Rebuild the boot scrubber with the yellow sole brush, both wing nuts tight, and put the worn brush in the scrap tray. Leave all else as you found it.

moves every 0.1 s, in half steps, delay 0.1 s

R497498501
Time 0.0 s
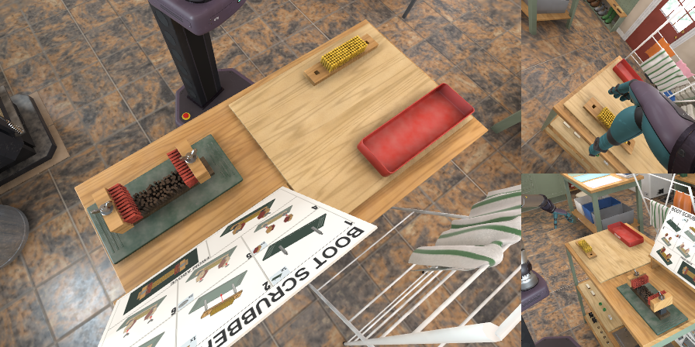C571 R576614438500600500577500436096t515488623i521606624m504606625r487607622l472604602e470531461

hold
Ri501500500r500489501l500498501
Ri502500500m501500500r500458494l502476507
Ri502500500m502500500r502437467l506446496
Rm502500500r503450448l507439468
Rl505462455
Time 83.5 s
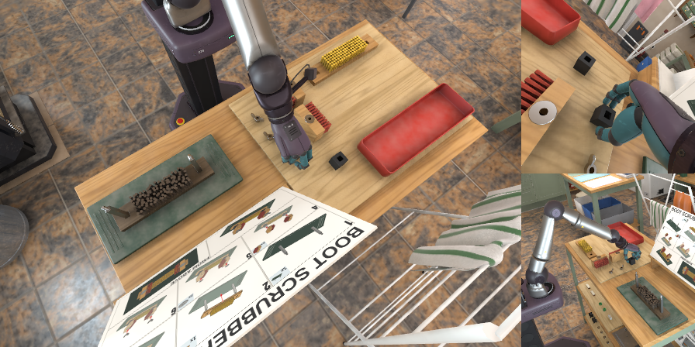C571 R523655320500600500557500418044t515517624i524576625m506576625r490541564l478540557e472548402

Rl500500502
Rr500499501l500500502
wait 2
R497478501
R494456501t500494500i499506500m500506500
R483436501t500486500i499514500m500514500e487480535
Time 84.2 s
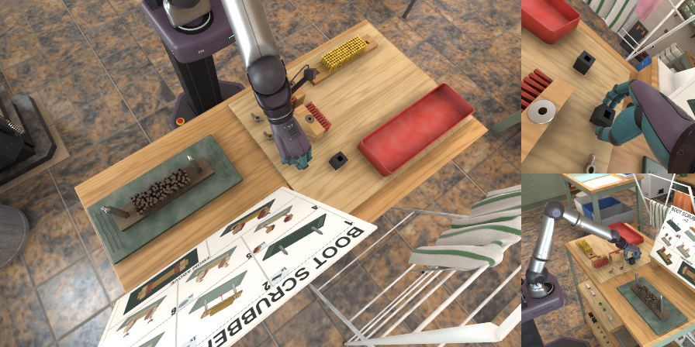C571 R523655320500600500557500418044t515517624i524576625m506576625r490540566l478539560e472548402

R466430502i500513500e476478537
R435436498e458476532
R404446493e443478525
R384452485e439480518
R380452475e444486514
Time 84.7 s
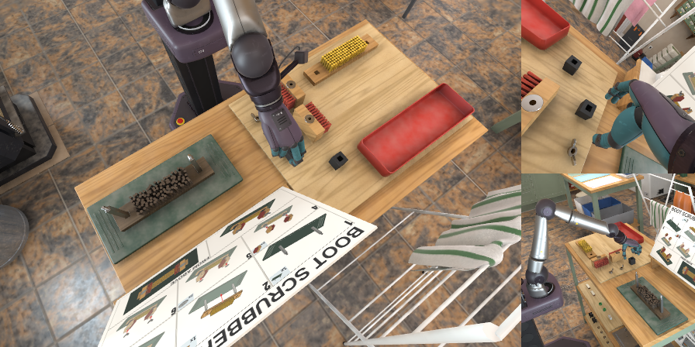C571 R514641319500600500557500418071t515504624i524590625m506590625r490540566l478539560e465543409

R380452468e452490507
R382452462e460494503
R382452462e468498498
R381452459
R378458460
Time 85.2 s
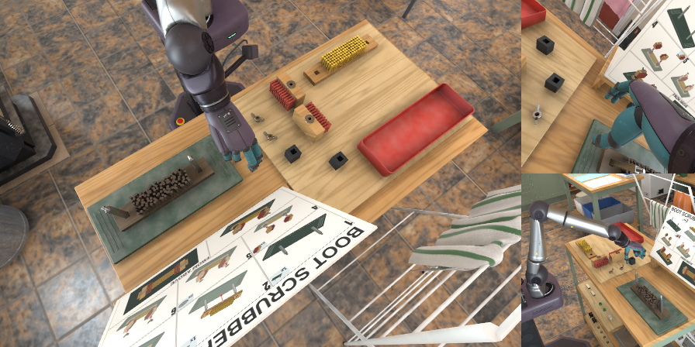C571 R488631312500600500557500418072t515503624i524590625m506590625r490540566l478539560e454541411

R377468459
R377484459
R377498459
R378516460
R380530461
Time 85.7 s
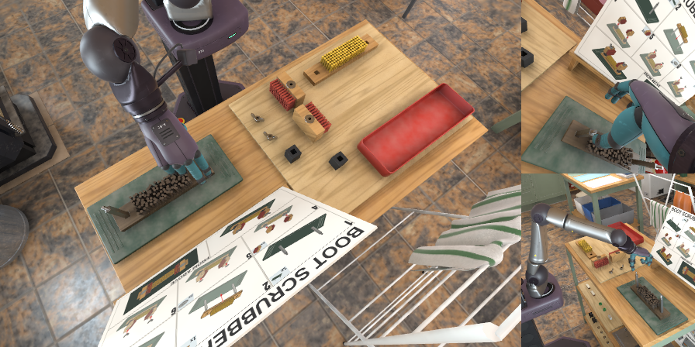C571 R462625302500600500557500418072t515503624i524590625m506590625r490540566l478539560e448542405

R391544466
R408552469
R438554482
R466548490
R487530499
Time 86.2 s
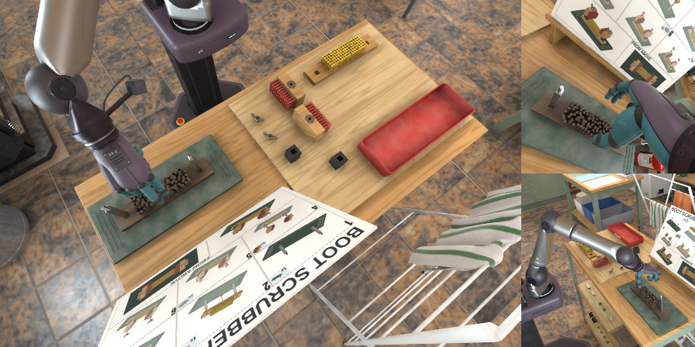C571 R440635294500600500557500418072t515503624i524590625m506590625r490540566l478539560e441548394

R494514501
hold
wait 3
R501498503
R502498504
hold
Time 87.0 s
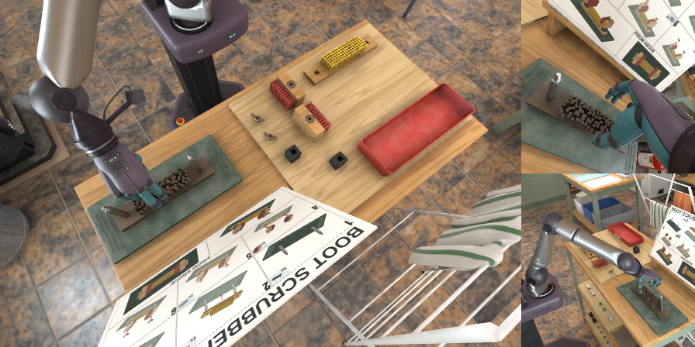C571 R438639293500600500557500418072t515503624i524590625m506590625r490540566l478539560e439549392

hold
hold
R499516502
R498534503
R498554503501498498500
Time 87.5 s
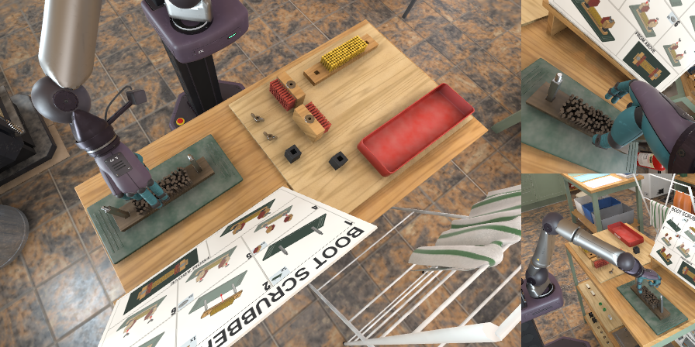C571 R439640294500600500557500418072t515503624i524590625m506590625r490540566l478539560e440549392

R500560504
R499556502
R501548503t500506500i500494500m500495500
R501530503
R501518503t500506500i500495500m500495500
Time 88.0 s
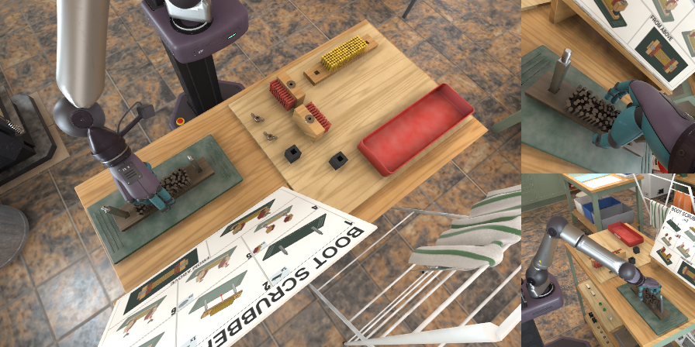C571 R439652294500600500558500418066t515506624i524587625m506588625r490540566l478539560e437553387

Rt500505500i500495500m500495500
R499500502t499505500i500495500m500495500
Rt499504500i500495500m500495500
Rt500504500i500495500m500495500
Rt500504500i500495500m500495500
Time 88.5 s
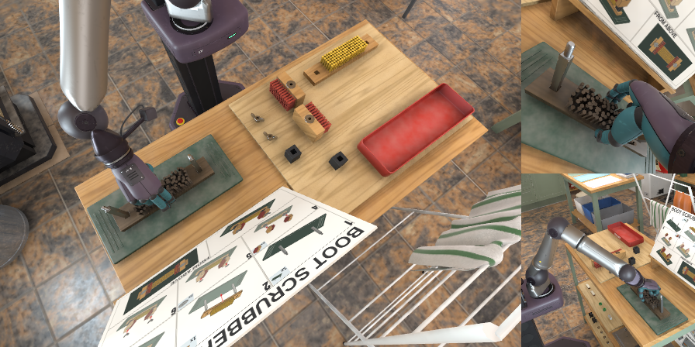C571 R438654294500600500558500418051t515513624i524579625m506580625r490540566l478539560e436553386

Rt500504500i499500500m500495500
Rt500501500i499500500m500499500
Rt501512498i499494499m500495498r500500499l501500499
Rt502525495i499487498m500489496r500500497l501500497
Rt503533491i499483497m500484495
Rr500500497l501500497
Rt503533491i499483496m500483495r500500497l501500497
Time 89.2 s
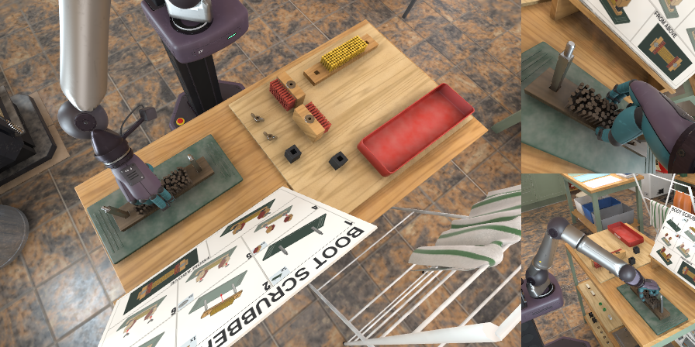C571 R438654294500600500558500418045t515517624i523576625m506576625r490540563l479539557e436553386

hold
R501494503r500500497l500500498
R501476503t502533491i498483497m499483495r500501497l500500498
R501452503
R499426502r500501498l500501498
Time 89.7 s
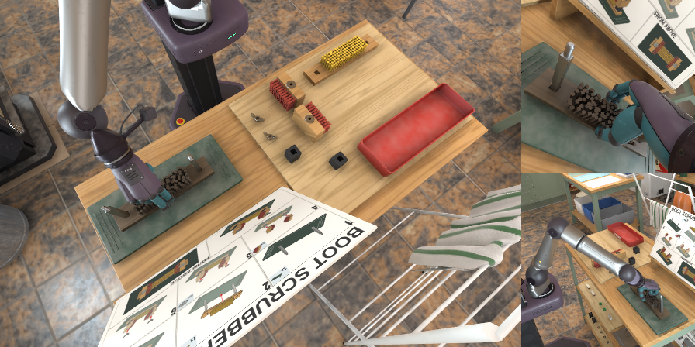C571 R439653294500600500558500418044t515517624i524576625m507576625r490540559l479539554e436553386

R501414503
R501408503
R501406503r500501499l500501499
R499406502
R502406501
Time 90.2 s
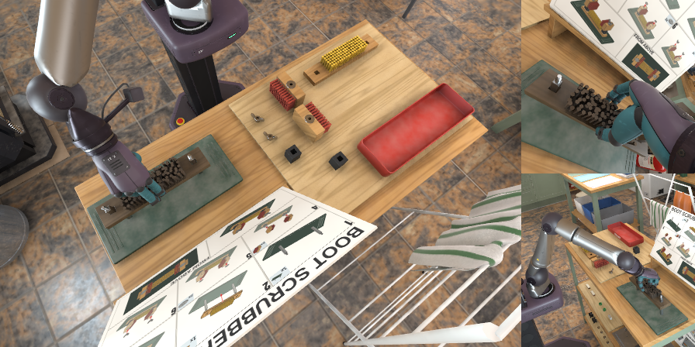C571 R439636294500600500558500418044t515517624i523576625m506576625r490541557l478541552e439549393

R507412504r499501499l500501499
R516422508
R542448515
R570472524
R602496534
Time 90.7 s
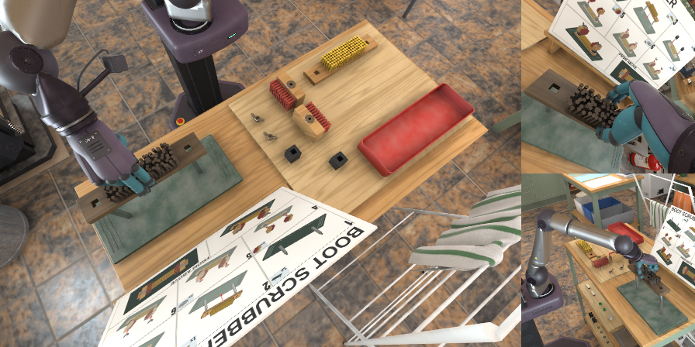C571 R441618295500600500558500418044t515517624i523576625m506576625r490543556l478542551e442545399

R620506539
R629512543
R629512543
R629512543
R629512543
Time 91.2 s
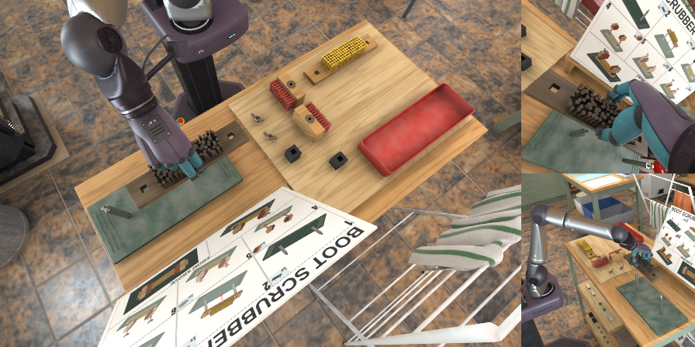C571 R466620303500600500558500418044t515517624i523576625m506576625r489543556l478542551e449542407

R631514544
R629514543
R629516543
R629516543e541500510
R629516543
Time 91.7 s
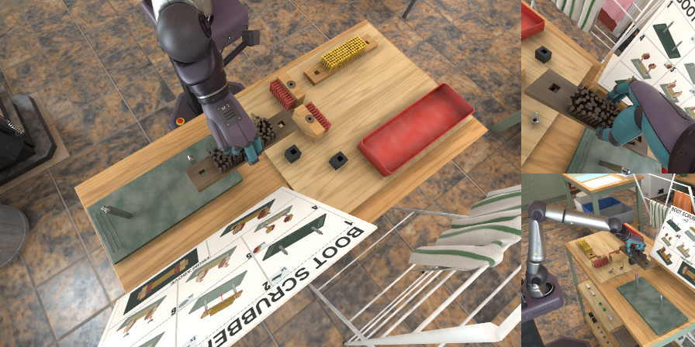C571 R494623312500600500558500418044t515517624i523576625m506576625r489543556l478542551e455540412

R629516543
R629516543
R629516540
R630514538
R629516536
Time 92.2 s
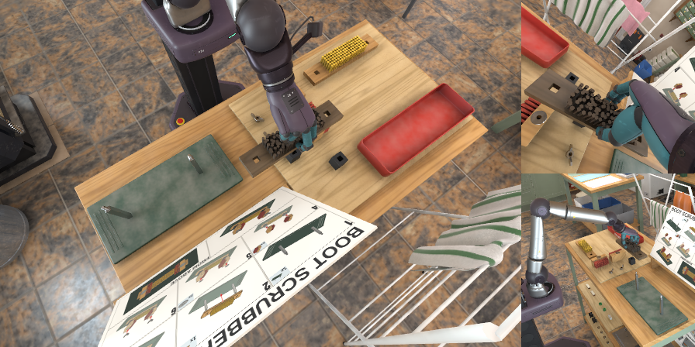C571 R523627321500600500558500418044t515517624i523576625m506576625r489543556l478542551e465542413

R630514534
R631516529
R633514526
R632514523
R632514523
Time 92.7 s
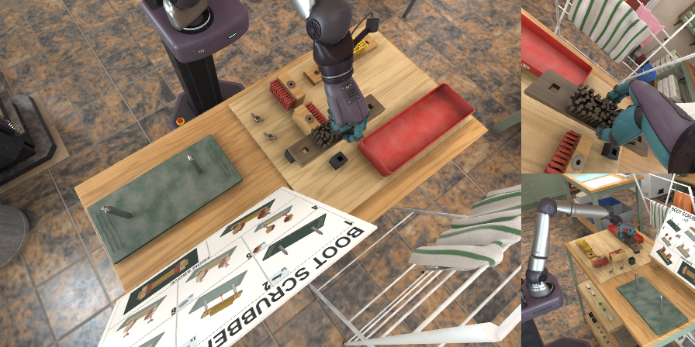C571 R552631328500600500558500418044t515517624i523576625m506576625r489543556l478542551e481547412

R631514522
R634514522
R632514521
R632514521
R631514522
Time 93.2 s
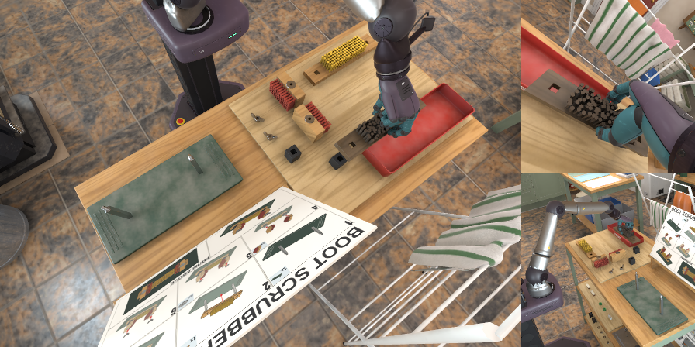C571 R582635333500600500558500418044t515517624i523576625m506576625r489543556l478542551e499559411

R622514521
R607514519t504533490i499483496
R577516514
R548520507
R519514503
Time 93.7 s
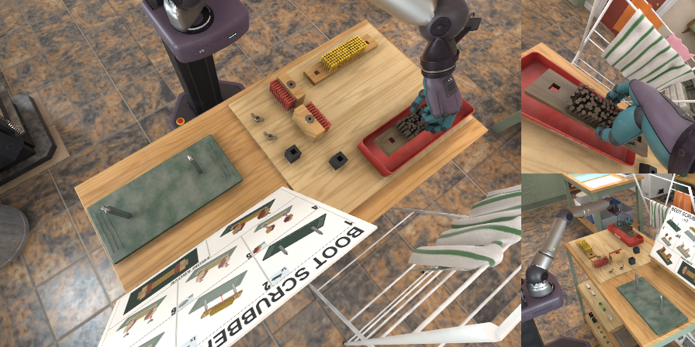C571 R607639338500600500558500418044t515517624i523576625m506576625r489543556l478542551e515578408

hold
R499498502
hold
hold
hold
R496496500
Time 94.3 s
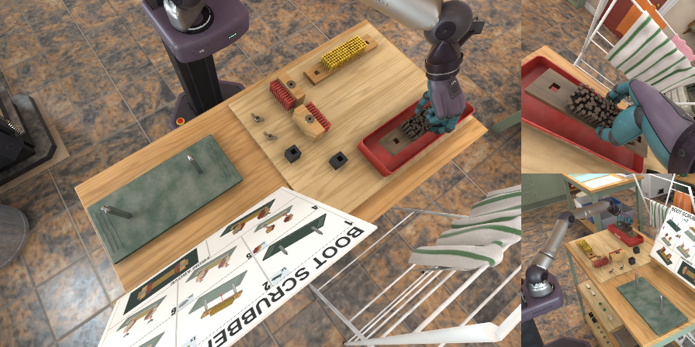C571 R610642338500600500558500418044t516517624i523576625m506576625r489543556l478542551e517581407

R494496498
hold
R494496498
hold
hold
hold
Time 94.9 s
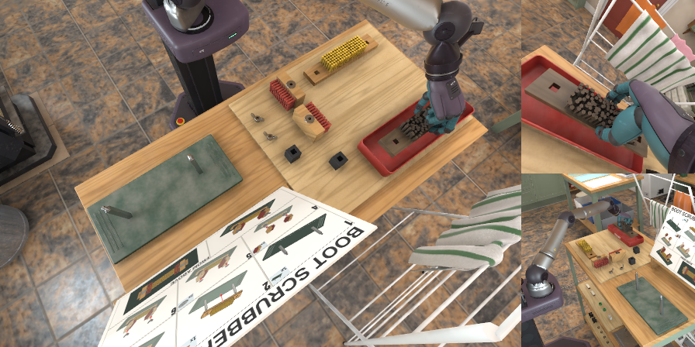C571 R610641338500600500558500418044t516517624i523576625m506576625r489543556l478542551e517581407

R494510501
R493526500
R493542500
R494548498
R496544500
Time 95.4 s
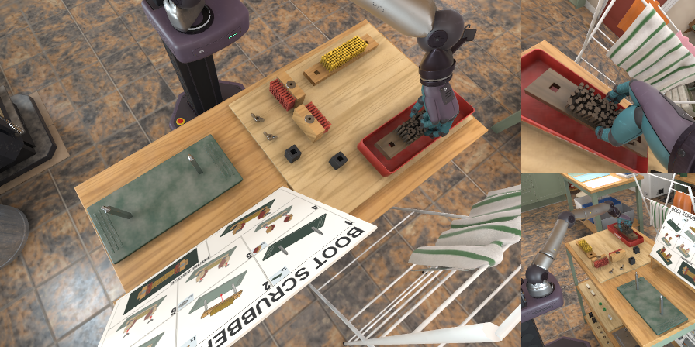C571 R609647338500600500558500418044t516517624i523576625m506576625r489543556l478542551e517581407

R496534500
R497520501
R497512501t502525494i499487497m500488497
Rt500509499i500495499m500496499
R497502501t500499500i500501500m500501500
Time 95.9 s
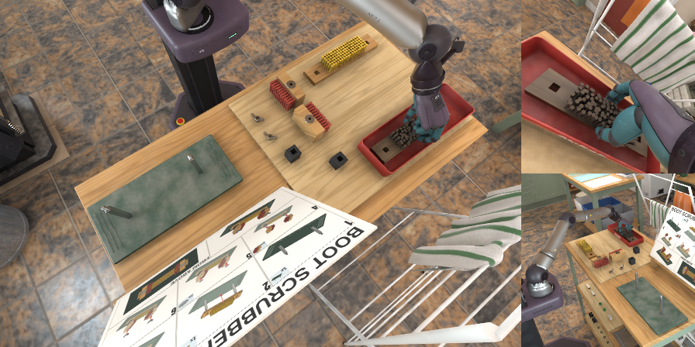C571 R609653338500600500558500418045t515517624i524576625m506576625r489543556l478542551e518583407

Rt500497500i500503500m500503500
Rt500496500i500505500m500505500
Rt500494500i500507500m500507500r500500503l501498504
Rt500496500i500503500m500503500r500499504l500499503
Rt500499500r500498507l501498506
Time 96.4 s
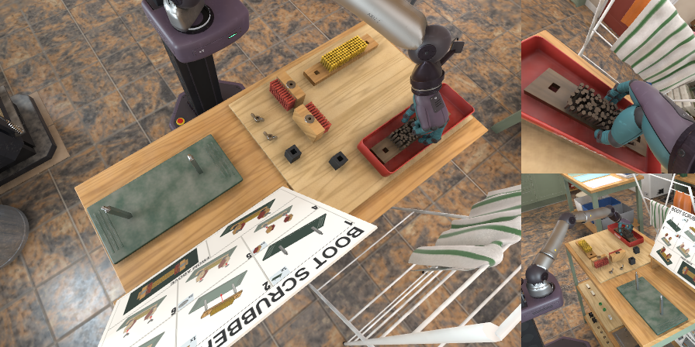C571 R609654338500600500558500418058t515511624i524583625m506583625r490542558l478541553e518583407

R497494501m500499500r500499504l500499503
R497476501r500501504l500500503
R496454502t500494500i500506500m500506500r500500502l500500502
R493436507t500493500i500507500m500507500r500500502
R486432517m500506500l501500501
